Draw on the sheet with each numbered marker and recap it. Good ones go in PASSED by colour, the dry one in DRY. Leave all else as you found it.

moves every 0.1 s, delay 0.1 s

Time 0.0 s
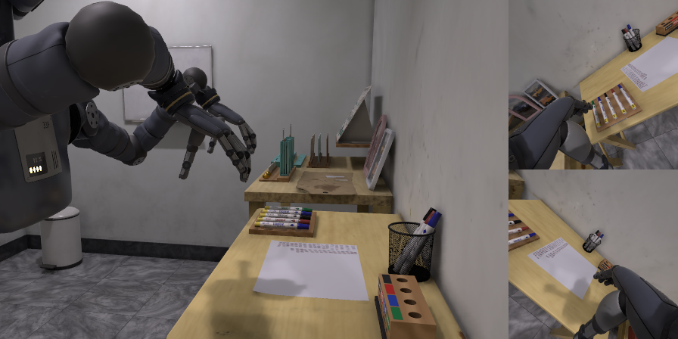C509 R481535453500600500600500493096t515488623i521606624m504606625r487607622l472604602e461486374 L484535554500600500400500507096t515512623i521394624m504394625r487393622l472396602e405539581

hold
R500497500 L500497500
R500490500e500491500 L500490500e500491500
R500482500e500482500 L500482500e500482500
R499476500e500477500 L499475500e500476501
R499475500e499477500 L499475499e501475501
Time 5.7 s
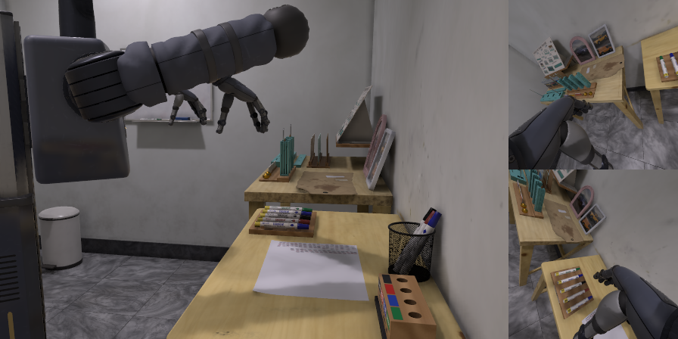C509 R493519531500600500591500542096t515488623i521606624m504606625r487607622l472604602e514469455 L447519621500600500409500458096t515512623i521394624m504394625r487393622l472396602e360523606

B500500419
R500499499 B500500420
B500500423
B500500428
B500500434
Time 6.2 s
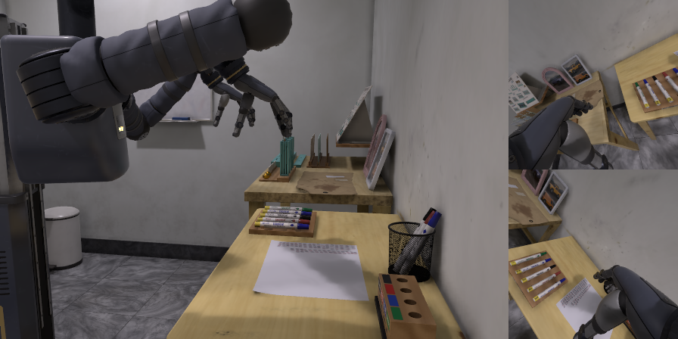C509 R505519501500600500599500514096t515488623i521606624m504606625r487607622l472604602e503469422 L487519600500600500401500486096t515512623i521394624m504394625r487393622l472396602e400522611

B500500441
B500500450
R499500501 L499500501 B500500460
B500500471
L499500501 B500500482
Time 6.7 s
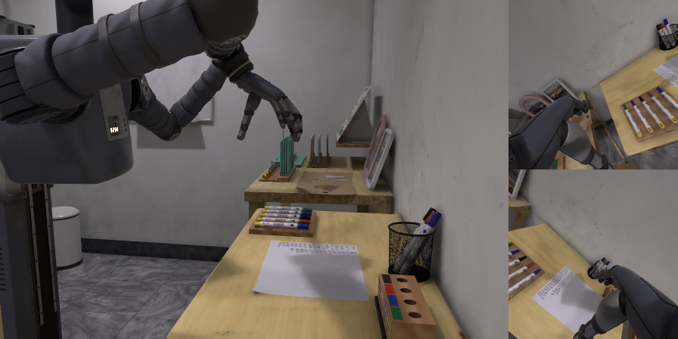C509 R508519481500600500600500495096t515488623i521606624m504606625r487607622l472604602e490469402 L509519581500600500400500505096t515512623i521394624m504394625r487393622l472396602e428523608

R500500501 L498500502
L499500501
hold
hold
hold
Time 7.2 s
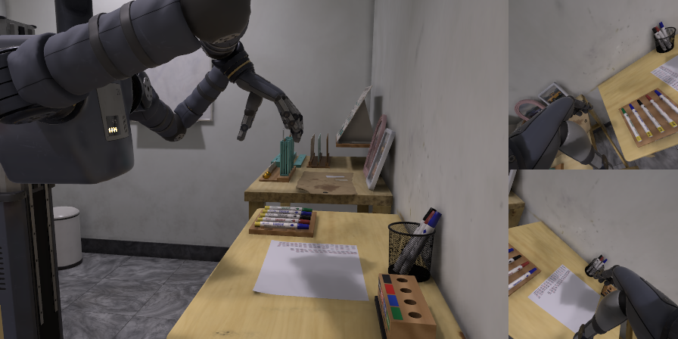C509 R508519479500600500600500493096t515488623i521606624m504606625r487607622l472604602e488469399 L511519579500600500400500507096t515512623i521394624m504394625r487393622l472396602e432523607

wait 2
Li501500500r500511501l500502501
Li502500500m501500500r500542494l502524507
Li502500500m502500500r502563467l506554496
Lr503549448l507560468
Lr502521458l505536455
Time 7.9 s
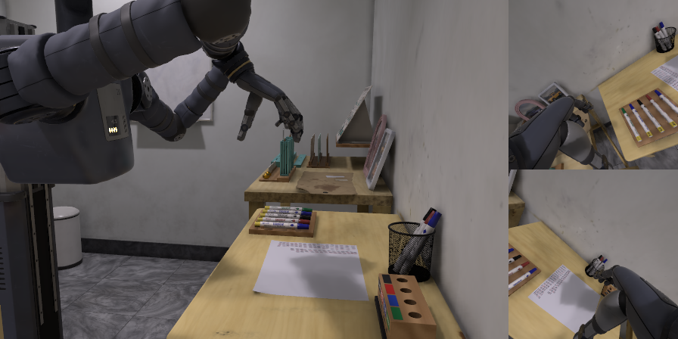C509 R508519479500600500600500493096t515488623i521606624m504606625r487607622l472604602e488469399 L511519579500600500400500507096t515512623i523395624m505394625r488440612l474426609e432523607

Ll501510466
Ll500499485
Lr500500498
Lr500500498l500499497
Ri501500500r500489501l500498501 Lr500500498
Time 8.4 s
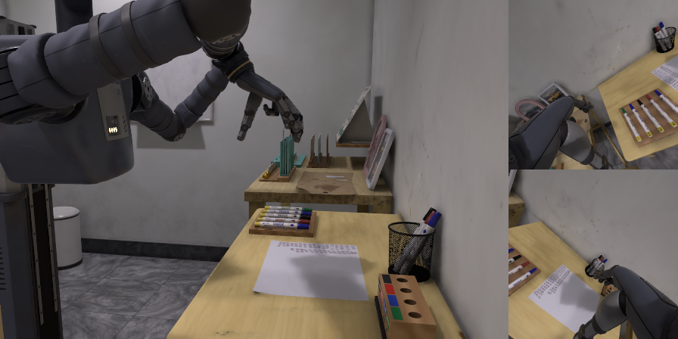C509 R508519479500600500600500493096t515488623i521606624m504606625r487607622l472604602e488469399 L511519579500600500400500507096t515512623i523394624m506394625r490461570l478461561e432523607

Ri502500500m501500500r500458494l502476507 Lr500500498
Ri502500500m502500500r502437467l506446496 Ll501500500
Rm502500500r503451448l507440468 Lr500499499
Rr502479458l505464455 Lr500499499
Rl501490466
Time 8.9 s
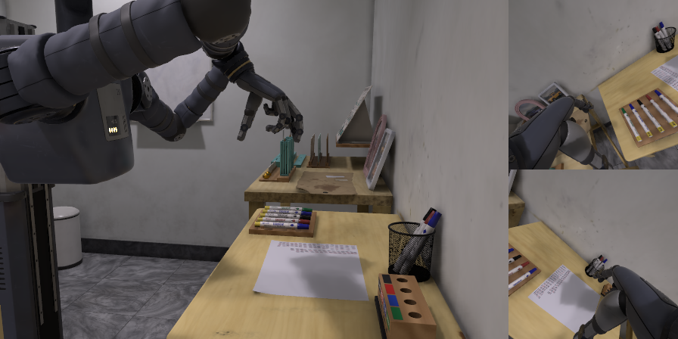C509 R508519479500600500600500493096t515488623i523605624m506606625r489542589l477548596e488469399 L511519579500600500400500507096t515512623i523394624m506394625r490460567l479461560e432523607

Rl500501485
Rr500500498
Rr500500498l500501497
R498502501501500501500r500500498
R496504503503501504500r500500498
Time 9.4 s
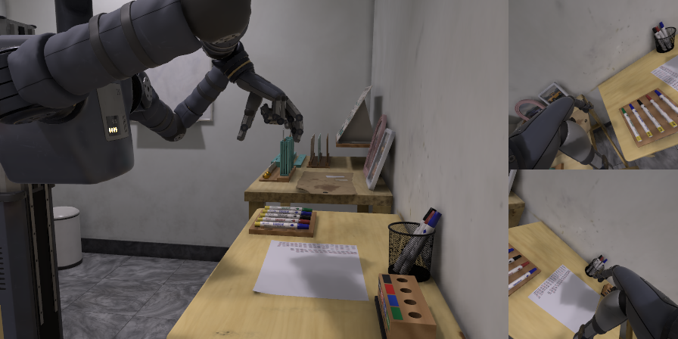C509 R508519479500600500600500493096t515488623i523606624m506606625r490539569l478539560e488469399 L511519579500600500400500507096t515512623i523394624m506394625r490460566l479461560e432523607

R493506506505501506500e500501499
R491508508507502508500r500501499l501500500e500501498
R487509510509503511500r500501499e500502497
R484511512511503514500e501506496
R482511515513504516500e501507496
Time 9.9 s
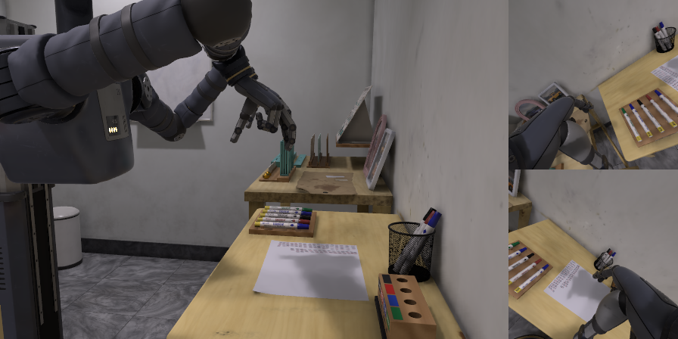C509 R504523483488599511599513491096t515488623i523606624m506606625r490540567l479539559e488471399 L511519580500600500400500507096t515512623i523394624m506394625r490460566l479461560e432523607

R479510517515506519500e501508496
R476507519516509522500e501509495
R474504522517511524500e501509495
R473499524519512527500e501511496
R474494526520515530500e501512494
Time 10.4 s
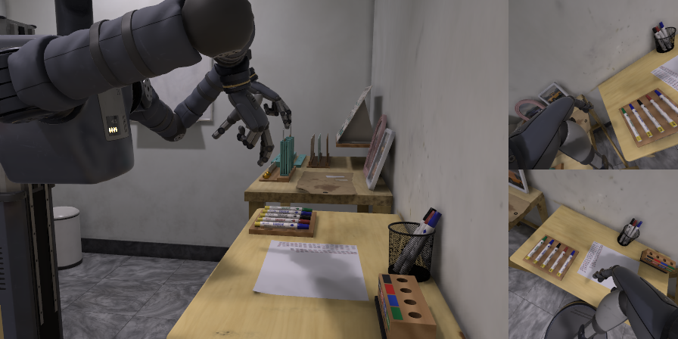C509 R491527494458582539585550487096t515488623i523606624m506606625r490540567l479539559e489475396 L511519579500600500400500507096t515512623i523394624m506394625r490460566l479461560e432523607

R477487527520518533500e501513493
R481482527520520536500e500511493
R487475527520523538500e500513492
R496470526520526541500e500516492
R507466524519528544500e500517493
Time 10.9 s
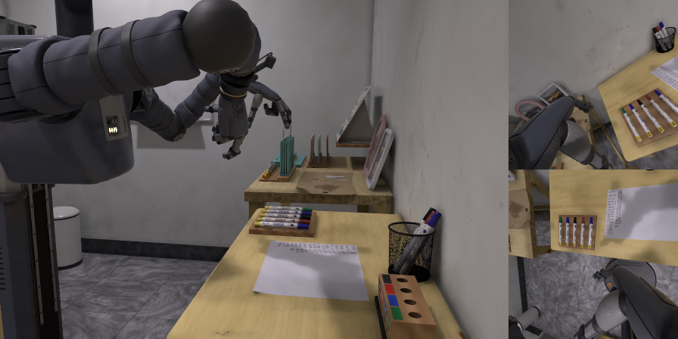C509 R479517509444527578535593492096t515488623i523606624m506606625r490540567l479539559e489481393 L511519579500600500400500507096t515512623i523394624m506394625r490460566l479461560e432523607

R519466520518530547500e499516491
R531467516518531550500e499516493
R543472510517532551500e498516490
R554479504516532546500e499516494
R561487499515533536500e499513495
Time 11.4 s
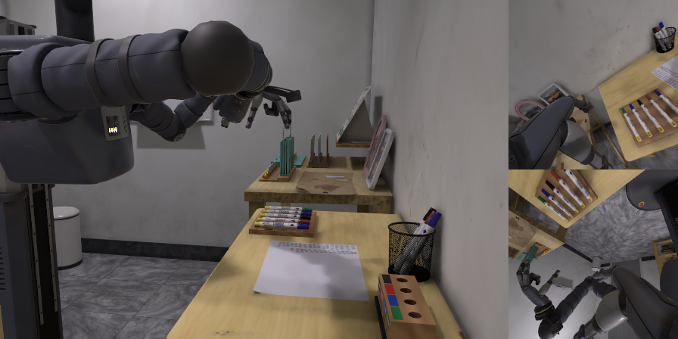C509 R493498520500470595455585527096t515488623i523606624m506606625r490540567l479539559e489488390 L511519579500600500400500507096t515512623i523394624m506394625r490460566l479461560e432523607

R566497493513534529500e499509498
R568511484510536527500e499507498 Le500501501
R569523475506538527500e499507497
R567534466502538527500e499507498 Le501500500
R566531458503536529500e500507498
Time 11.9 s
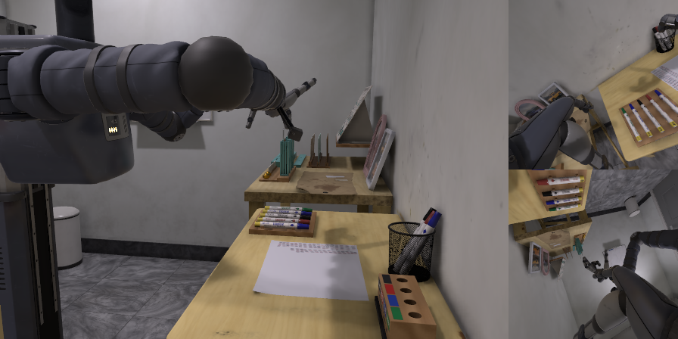C509 R526497515566470569448548571096t515488623i523606624m506606625r490540567l479539559e489493388 L511519580500600500400500507096t515512623i523394624m506394625r490460566l479461560e432523607

R564524451506535531500e499507497
R557522448508533532500e498507495
R547526447508530532500e498511496
R536530448508528533500e498510496
R524533451508525534500e498508496
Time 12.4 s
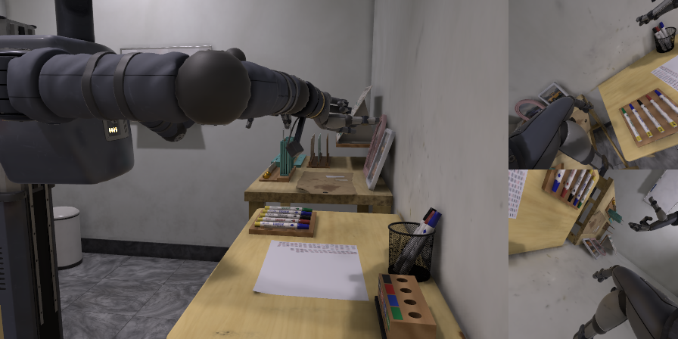C509 R563516487597521509487517598096t515488623i523606624m506606625r490540567l479539559e488497386 L511519580500600500400500507096t515512623i523394624m506394625r490460566l479461560e432523607

R513534456508523534500e497509495
R503533461508520534500e498509497
R495530467509517534500e498508497
R488527472509514533500e499507498
R484522478509512532500
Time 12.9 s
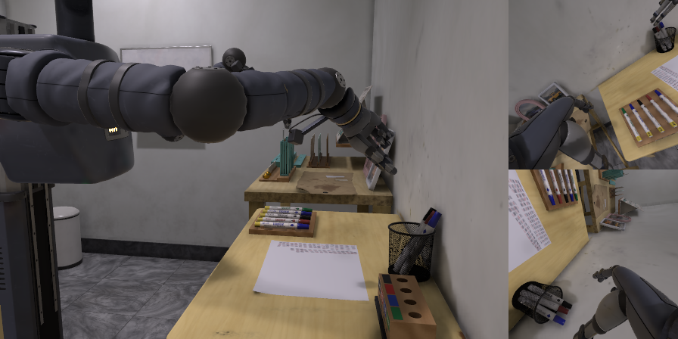C509 R567535463564575483521505598096t515488623i523606624m506606625r490540567l479539559e487502384 L511519579500600500400500507096t515512623i523394624m506394625r490460566l479461560e432523607

R480517483510510530500
R478512487510507529500
R478507490511505527500
R478502493511503525500
R479499495511502523500
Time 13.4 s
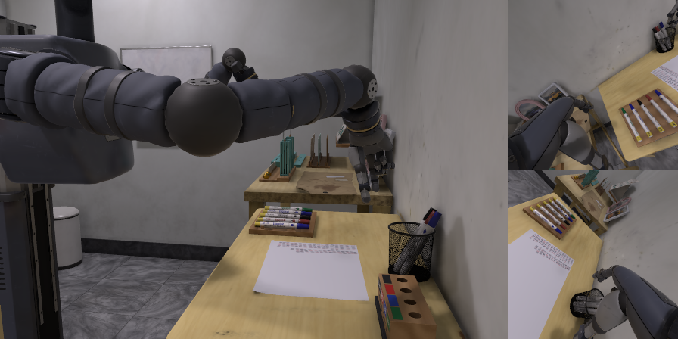C509 R555545454512599492534503594096t515488623i523606624m506606625r490540567l479539559e485506382 L511519579500600500400500507096t515512623i523394624m506394625r490460566l479461560e432523607

R481495496511501521500e499501498
R483493496510501518500
R486491496509500516500
R487492497509499514500
R489491498508499511500
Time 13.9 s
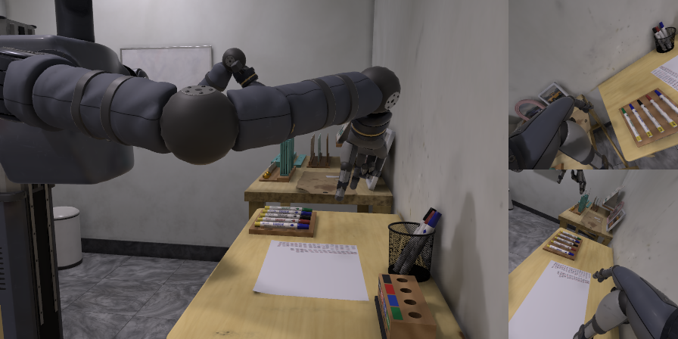C509 R544542453476596511536498593096t515488623i523606624m506606625r490540567l479539559e484508381 L511519579500600500400500507096t515512623i523394624m506394625r490460566l479461560e432523607

R491492498507499509500
R493493498506499508500
R495494498504500506500
R497496499503500504500e500498499
R498498499
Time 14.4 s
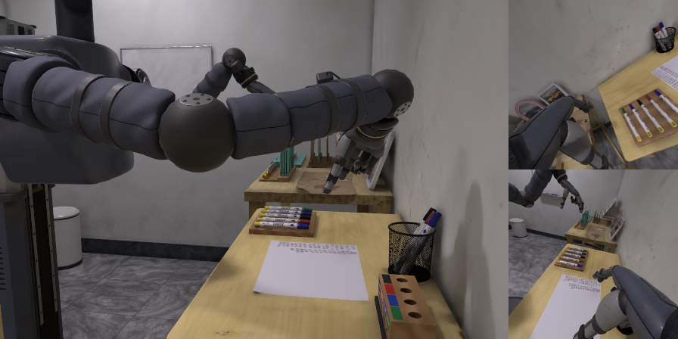C509 R539538452461589522535492593096t515488623i523606624m506606625r490540567l479539559e484510381 L511519579500600500400500507096t515512623i523394624m506394625r490460566l479461560e432523607

hold
hold
Rt500502501i500496501m500498500 L500503496500504500500t500498501i500504501m500502500
Rt500510501i500486501m500489500 L500507491500508500500t500490501i500514501m500511500
Rt500511501i500486501m500488500 L500513484500513500500t500489501i500514501m500512500
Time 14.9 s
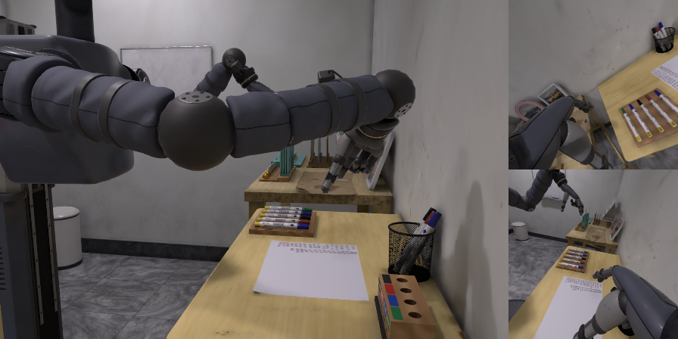C509 R538537452459588523535492593096t515488623i523605624m506606625r490540567l479539559e484509380 L511519579500600500400500507096t515512623i523395624m506394625r490460566l479461560e432523607

Rt500513501i501489500m500488500 L500518479500519500500t500487501i501511500m500512500
Rt500512500i501489500m500488500 L500521476500522500500t500488500i501511500m500512500
Rt500512500i500489500m500488500 L500521474500523500500t500488500i500511500m500512500
Rt500511500i500489500m500488500 L500521473500524500500t500489500i500511500m500512500
Rt500511500i500488500m500488500 L500521474499524500500t500489500i500512500m500512500
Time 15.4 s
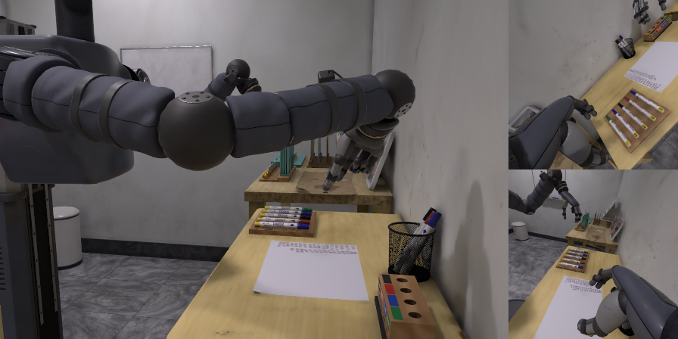C509 R538537452459588523535492593061t515508625i524582626m506586625r490540567l479539559e484509380 L511529568500600500409500542061t515492625i524418626m506415625r490460566l479461560e432529604

Rt500510500i500489500m500488500 L501522474499524500500t500490500i500511500m500512500
Rt500509500i500494500m500495500 L501522474499524500500t500491500i500506500m500505500
Rt500503500i500497500m500495500 L500521474500524500500t500496500i500503500m500505500
Rt500503500 L500521473500523499500t500497500
Rt500503499i500497499m500498499 L500521473499523499500t500497499i500503499m500502499
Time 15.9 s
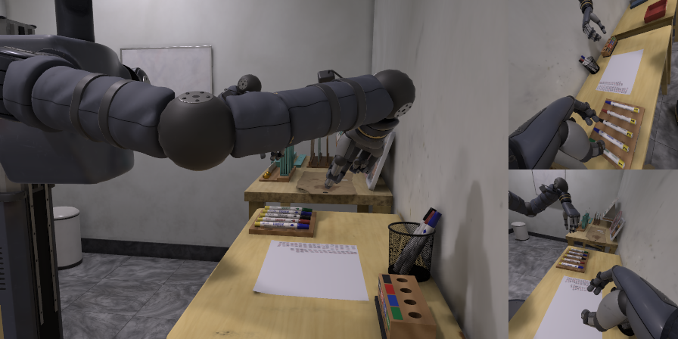C509 R538537452459588523535492593033t515522625i524569626m506571625r490540567l479539559e484509380 L511541554499600500436499577033t515478625i524431626m506429625r490460566l479461560e436532602

Rt501513497i499493498m500494498r500500497l500500498 L500522474499524500500t501487497i499507498m500506498r500500497l500500498
Rt500503500i500499500m500498500r500500499l500499500 L500522474500524500500t500497500i500501500m500501500r500500499l500501500
Rt500508498i499497499m500496499r500500498l500500499 L501523474500524500500t500493498i499503499m500504499r500500498l500500499
Rt499495501i500504501m500502501r500500501l500500501 L500526474500524500500t499505501i500496501m501498501r500500501l500500501
L500529474500523500500
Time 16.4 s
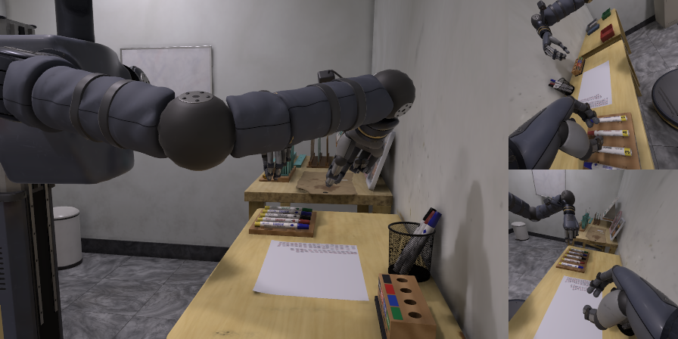C509 R538537452459588523535492593021t516529623i523565625m506566624r490540565l479539559e484509380 L511553540500600500475500597021t516470623i523435625m506434624r490460565l479461559e445538596

L500531475500522500500
L500530477499521500500
L500524482500516500500
L500516488500510500500
L500508494500505500500
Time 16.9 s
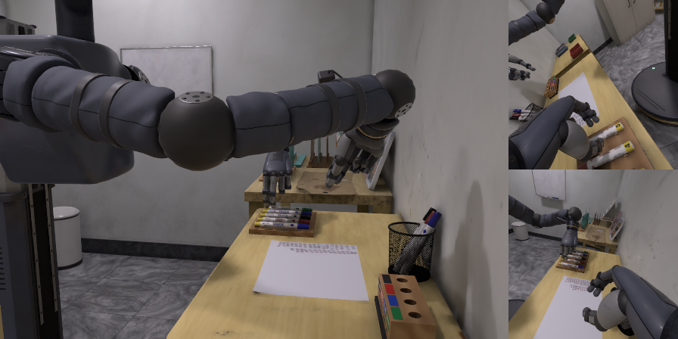C509 R538537452459588523535492593028t515525624i523568625m506568625r490540566l479539559e484509380 L512568527500600500514500599028t515475624i523432625m507432625r490460566l479461559e454545586

hold
hold
hold
L500504501
L500508501
L500513500
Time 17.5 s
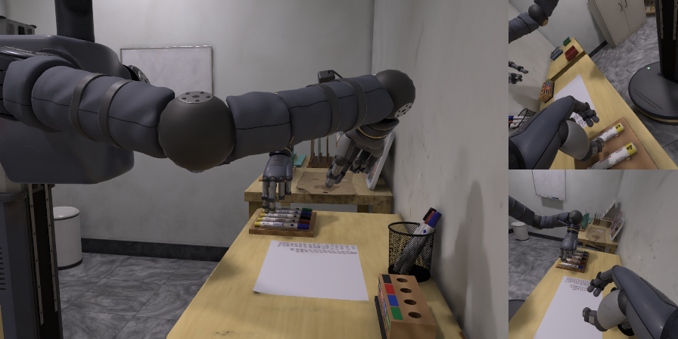C509 R538537452459588523535492593028t515525624i523568625m506568625r490540566l479539559e484509380 L512570526500600500518500598028t515475624i523432625m507432625r490460566l479461559e454546585

L500516500500500499500
L500517500
L500515500
L500512500501500500500
L500510500t500496500i500505500m500504500
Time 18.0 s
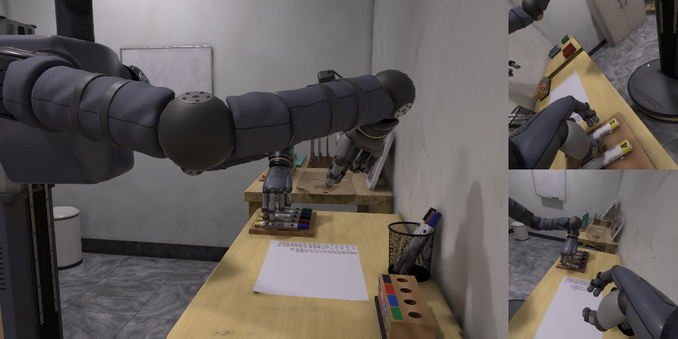C509 R538537452459588523535492593028t515525624i523568625m506568625r490540566l479539559e484509380 L512578526500600500518500598028t515475624i523432625m507432625r490460566l479461559e452548584

L500508500m500505500
L500505500t500496500i500506500m500505500
Lt500496500i500505500m500505500
Li500506500m500505500
Lt500501500i500507499m500505500
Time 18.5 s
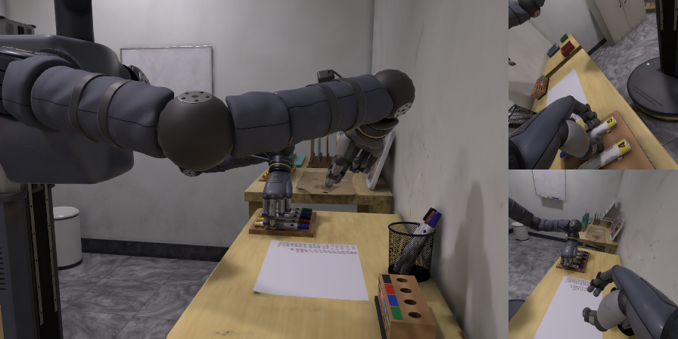C509 R538537452459588523535492593028t515525624i523568625m506568625r490540566l479539559e484509380 L512581526500600501518499598017t515470624i524437626m507438625r490460566l479461559e452549584

Li500507499m500505500
L499503501i500507500m499500500
Lt500498500i500501500m499501500
Lt501489497i499503498m499504498r500500499l500500499
Lt502480494i498506496m500509496r500500497l501500497
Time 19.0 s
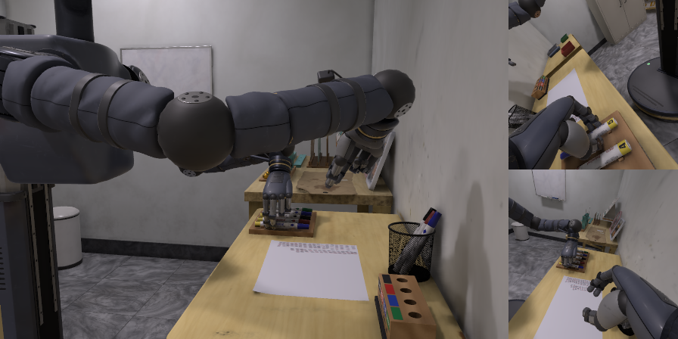C509 R538537452459588523535492593028t515525624i523568625m506568625r490540566l479539559e484509380 L512581526501600500518500598014t515472624i524444626m506442626r490460566l479461559e452549584

Lt503476492i498511496m500510495
Lt502478493i498511496m499511495r500500497l501499497
L500502501t502479493r500500497
R500501499 L500498502l500500498
R500501498 L500492501500500500500r500500497l500500498
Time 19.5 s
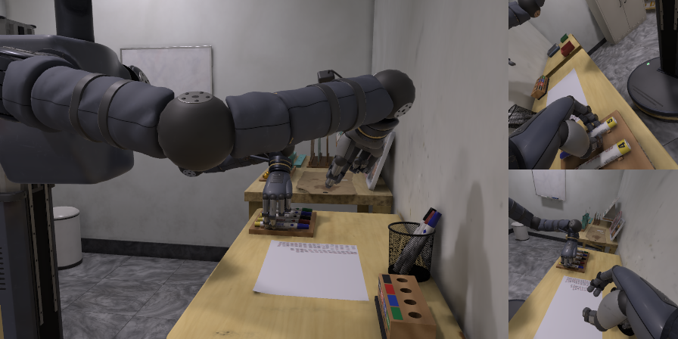C509 R538537452459588523535492593028t515525624i523568625m506568625r490540566l479539559e484509380 L512581526500600501518499598010t515469624i524443625m506443625r490460562l479460556e452549584

R500501497500499500500 L500483497499500498500
R500501497 L501478490498501496500t502480493r500499497l500499498
L502479479497503491500
L503484469495504486500e502509489
L504488460493505482500m500510495r500499499l500499498
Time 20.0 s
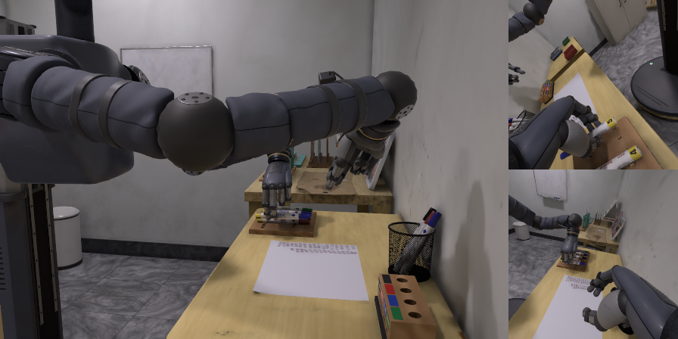C509 R538538451459588523534492594028t515525624i523568625m506568625r490540566l479539559e484510380 L513573522507600498520500598010t515469624i524443625m505443625r490459558l478459553e453548584

L504491456493506480500
L504492455493506480500
L504494454492506480500r499499499
L505497455492506479500
L504501455492506479500
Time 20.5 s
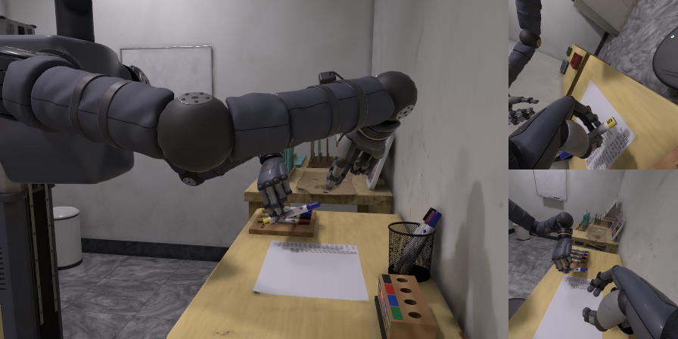C509 R538538451459588523534492594028t515525624i523568625m506568625r490540566l479539559e484510380 L516568498540590484530504595010t515469624i524443625m506443625r490458557l478458551e453555575

L504503456492506479500
L504504456492506479500e489519476
L504505455492506479500e489518474
L504505456492506480500e491515475
L505502462493506482500e495511479
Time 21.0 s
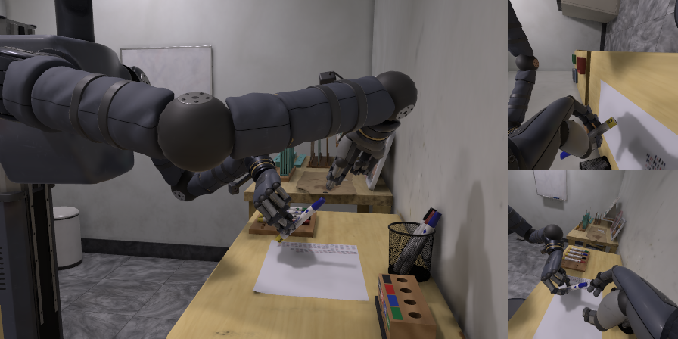C509 R538538451459588523534492594028t515525624i523568625m506568625r490540566l479539559e484510380 L520568474567566467542503591010t515469624i524443625m506443625r490458556l478458551e449564563

L506500470495504486500
L505497481497503491500
L503495490498502496500
L502497496
hold
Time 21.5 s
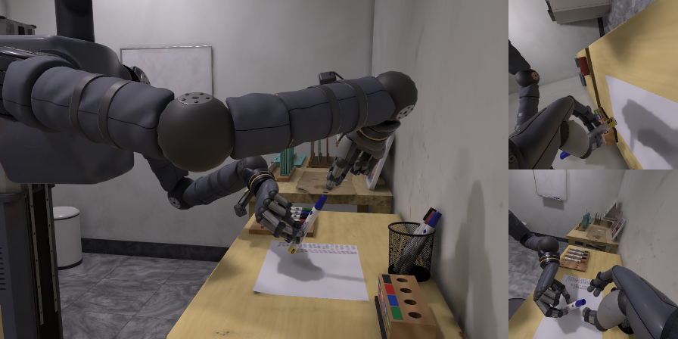C509 R538538451459588523534492594028t515525624i523568625m506568625r490540566l479539559e484510380 L523567460577547457549500587010t515469624i524443625m506443625r490458556l478458551e449568555

L500500500
hold
R499500500 Lt502477491i498512495m500512494r500499500
R498504501 Lt503473489i497514494m500513493
R496509502 Lm499514493
R493514503
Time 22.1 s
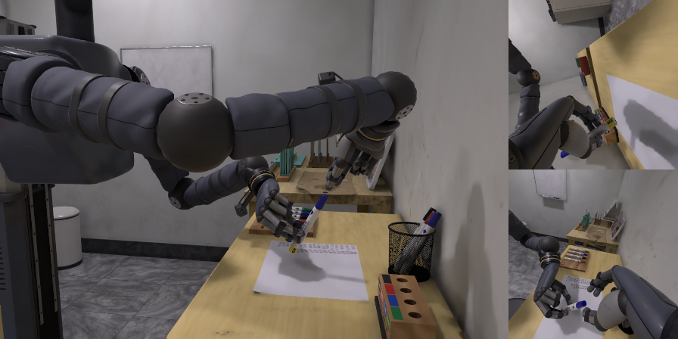C509 R538539451459588523534492594028t515525624i523568625m506568625r490540566l479539559e483510380 L523567459577547457549500587010t515468624i524444625m507443625r490457556l478458551e450568555

R491517504501501500500t500503500i500498500m500498500
R491517505t501507499i500496499m500497499
R493515504t500502500i500498500m500498500
R495512503t501507498i500496499m500496499r500500499l500500499
R496508502t500498500i500501500m500501500r500501500l501500500
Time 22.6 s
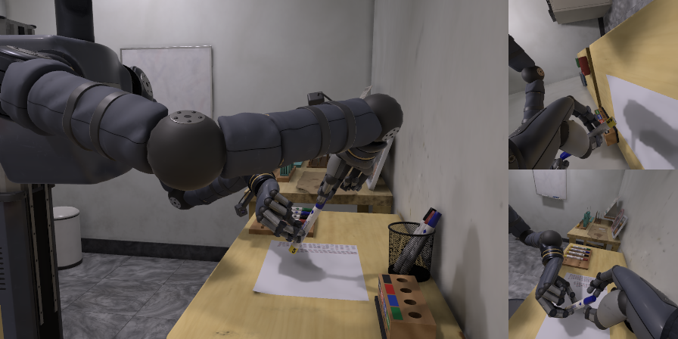C509 R534547453459588524535491593021t515530624i523565625m506565625r490540566l479539559e481515378 L523567459577547457549500587010t515468624i523443625m505443625r490457556l478458551e450568555

R498504501t500498501
Rm500502501r500500501l500500501
hold
hold
R501499502499499501500
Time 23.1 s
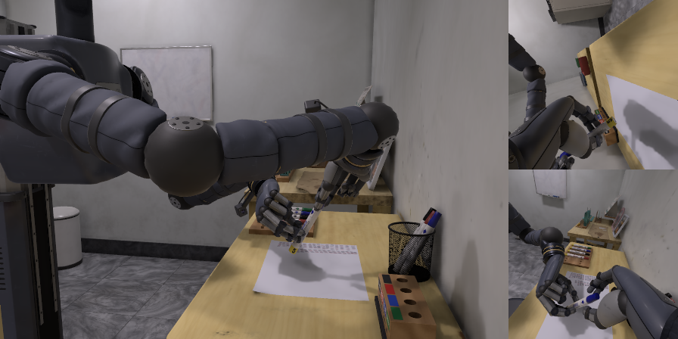C509 R533549453459588524535491593023t515528624i523566625m506566625r490540566l478539560e480517377 L523567459577547457549500587010t515468624i523443625m505443625r490457556l478458551e450568555

R502499503498498502500t500505500i500497500m500496500
R502499502499499502500t500506500m500495500
Ri500496500m500495500
Rt500505500i500496500m500495500
Rt500504500i500496500m500495500
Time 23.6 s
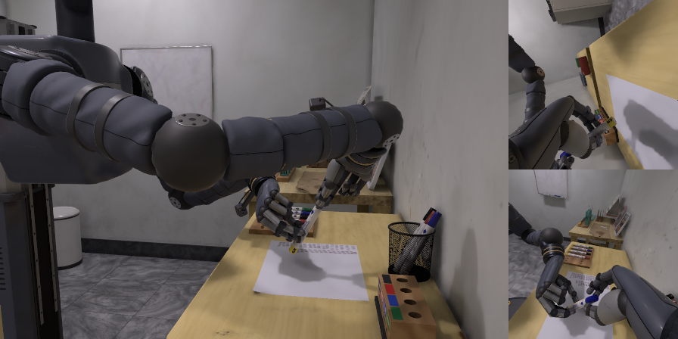C509 R534549454457587522534493594013t515534624i523562625m506561625r490540566l478539560e482516380 L523567459577547457549500587010t515468624i523443625m505443625r490457556l478458551e449568555

Rt500505500i500496500m500494500
Rt500499499i500496500m500500499
Rt500499499i500496500
Ri500495500 Lt502473489
Rt500508498i500499499m500495499r500500499
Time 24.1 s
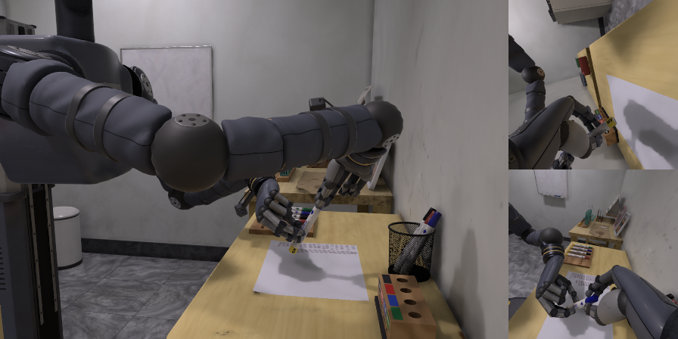C509 R534549454457587522534493594009t515533624i524557625m506559625r490540566l478539560e482516380 L523567459577547457549500587010t515468624i523443625m505443625r490457556l478458551e449568555

Rt501515496i499496498m500492498r500500497l501500497
Rt501517495i498495497m500491497
Rt501517494i498493497m499490495r500500497
Rr500500497l501500497
Rr500500497
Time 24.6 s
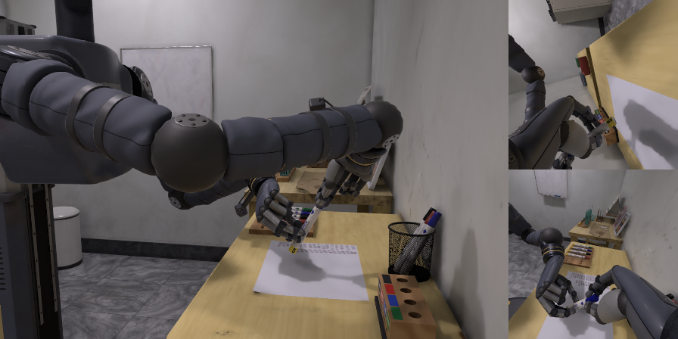C509 R534549454457587522534493594005t515537624i523555624m506558625r490540563l479539557e482516380 L523567459577547457549500587010t514468624i523443625m505443625r490457556l478458551e450568555

Ri499494498r500500497l500500498
Rr500500497l500500498
hold
Rr500501498l500501498
hold
R500499500
R501497500i499495498r499501499l500501499
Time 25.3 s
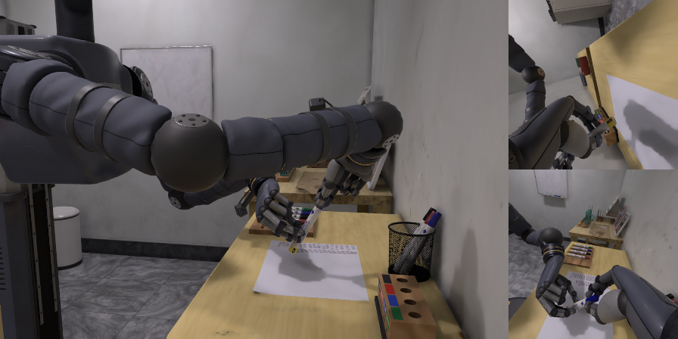C509 R534549454457587522534493594005t516537624i523555625m506558625r490541558l479540552e482516379 L523567459577547457549500587010t514468624i523443625m505443625r490457556l478458551e450568555

R502496499
R502495499
R502495499t500518493i499494497m500488494r500501499l500501499
R502495499t501521492i499493497m500487494
R503495499t501523491i498492497m500486493r500502499
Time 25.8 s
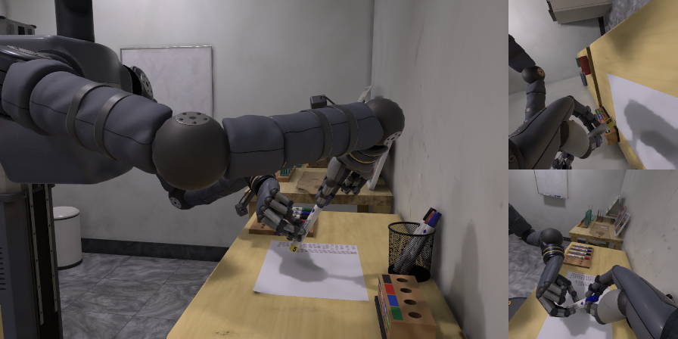C509 R534548454457587522534493594005t515537624i523555624m506558625r490542556l478542551e482515380 L523566459577547457549500587010t514468624i523443625m505443625r490457556l478458551e450568555

R503494499
R503494499
R502494499t501523490m498485492
R502494499 L498504501501500500500
R502493499
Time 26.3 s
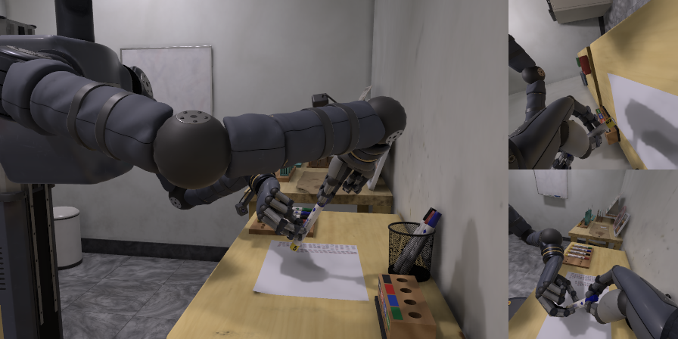C509 R535547453457587522534493594004t516537624i523555624m506559626r490543556l478542551e482515380 L524566459577546457549500587010t513468624i523443625m505443625r490457556l478458551e450568554

hold
R503494499
R503494499
R503493499
R503493499
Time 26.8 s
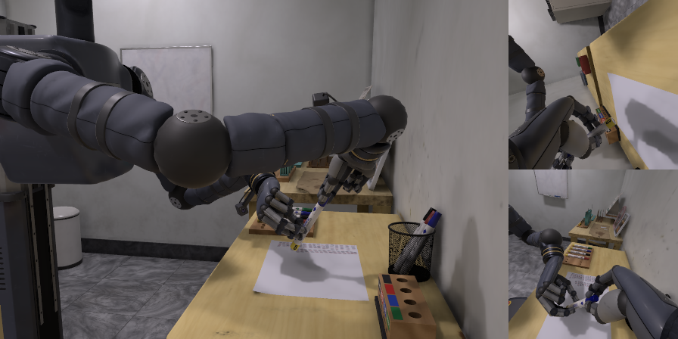C509 R535547453456587522534493594004t516538624i523555624m506559626r490543556l478542551e482515380 L524566459578546457548500587010t513468624i523443625m505443625r490457556l478458551e450568554

R503493499t500523490m499484491
R503493499
hold
R503493499
Rt500521491i499495498m502483491
